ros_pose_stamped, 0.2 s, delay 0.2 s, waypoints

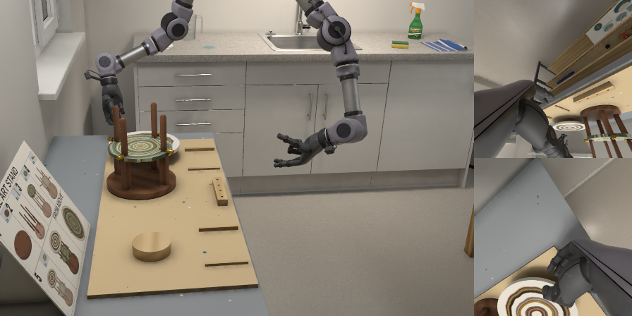R 460 -116 911, 2 93 -37, -1 -37 -93, 27, tips 16 26 124, 22 68 126, 5 67 125, -11 40 66, -27 38 59. L 92 475 950, 82 -56 6, 18 36 92, 96, tips 15 12 123, 26 -106 124, 5 -106 125, -11 -40 66, -27 -38 59. Base. Camera 957 1893 1629, -42 -82 -39, -90 44 3
right_pose: {position: {x: 0.4599, y: -0.1161, z: 0.9109}, orientation: {x: -0.829, y: 0.010, z: -0.007, w: 0.560}}
right_gripper: {position: 0.0266}
right_thumb: {thumb_x: 0.0155, thumb_y: 0.0259, thumb_z: 0.1240}
right_index: {index_x: 0.0223, index_y: 0.0676, index_z: 0.1255}
right_middle: {middle_x: 0.0050, middle_y: 0.0673, middle_z: 0.1255}
right_ring: {ring_x: -0.0113, ring_y: 0.0399, ring_z: 0.0657}
right_little: {little_x: -0.0270, little_y: 0.0375, little_z: 0.0591}
left_pose: {position: {x: 0.0920, y: 0.4746, z: 0.9501}, orientation: {x: 0.530, y: 0.435, z: 0.204, w: 0.699}}
left_gripper: {position: 0.0960}
left_thumb: {thumb_x: 0.0149, thumb_y: 0.0121, thumb_z: 0.1230}
left_index: {index_x: 0.0260, index_y: -0.1059, index_z: 0.1243}
left_middle: {middle_x: 0.0050, middle_y: -0.1064, middle_z: 0.1254}
left_ring: {ring_x: -0.0113, ring_y: -0.0400, ring_z: 0.0661}
left_little: {little_x: -0.0271, little_y: -0.0378, little_z: 0.0593}
base: {forward: 0.0000, left: 0.0000, turn_left: 0.000}

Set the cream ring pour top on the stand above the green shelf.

right_pose: {position: {x: 0.4596, y: -0.1174, z: 0.9105}, orientation: {x: -0.829, y: 0.010, z: -0.007, w: 0.559}}
right_gripper: {position: 0.0268}
right_thumb: {thumb_x: 0.0154, thumb_y: 0.0255, thumb_z: 0.1242}
right_index: {index_x: 0.0227, index_y: 0.0676, index_z: 0.1255}
right_middle: {middle_x: 0.0050, middle_y: 0.0677, middle_z: 0.1255}
right_ring: {ring_x: -0.0114, ring_y: 0.0399, ring_z: 0.0657}
right_little: {little_x: -0.0274, little_y: 0.0377, little_z: 0.0587}
left_pose: {position: {x: 0.0917, y: 0.4736, z: 0.9494}, orientation: {x: 0.529, y: 0.435, z: 0.204, w: 0.699}}
left_thumb: {thumb_x: 0.0149, thumb_y: 0.0119, thumb_z: 0.1232}
left_index: {index_x: 0.0261, index_y: -0.1058, index_z: 0.1244}
left_middle: {middle_x: 0.0050, middle_y: -0.1059, middle_z: 0.1251}
left_ring: {ring_x: -0.0113, ring_y: -0.0400, ring_z: 0.0662}
left_little: {little_x: -0.0271, little_y: -0.0378, little_z: 0.0594}
base: {forward: 0.0003, left: -0.0066, turn_left: 0.070}
